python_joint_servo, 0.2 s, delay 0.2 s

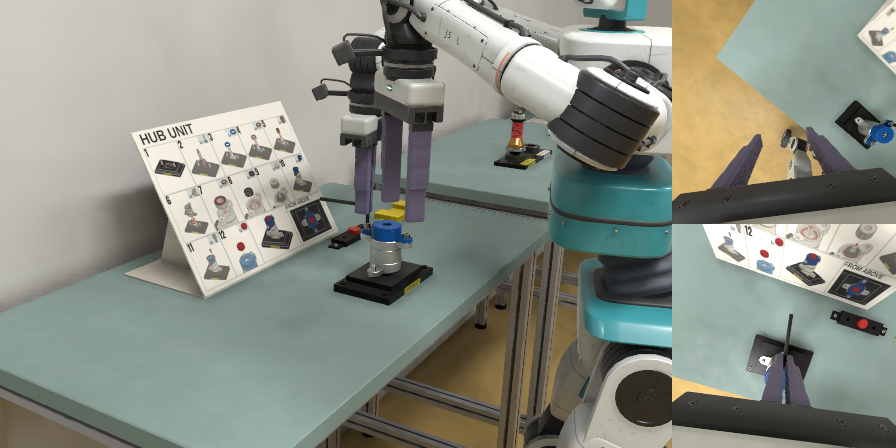R joints 111 -3 -111 76 -64 75 -100, 453 65 136, 1 0 -100, -15 -99 0, 5. L joints 122 80 -96 119 108 -109 -108, 337 368 238, 0 0 -100, 50 -86 0, 80. Torso joints 383. Base. Camera 182 1353 531, 23 -92 -31, -97 -25 2
right.servo_j([1.941, -0.050, -1.939, 1.332, -1.117, 1.305, -1.741])
right.gripper.move(0.005)
left.servo_j([2.126, 1.397, -1.682, 2.081, 1.877, -1.895, -1.884])
left.gripper.move(0.080)
torso.move(0.383)
base.move(0.000, 0.000, 0.000)

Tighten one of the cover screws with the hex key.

right.servo_j([1.936, -0.049, -1.941, 1.333, -1.120, 1.300, -1.741])
right.gripper.move(0.019)
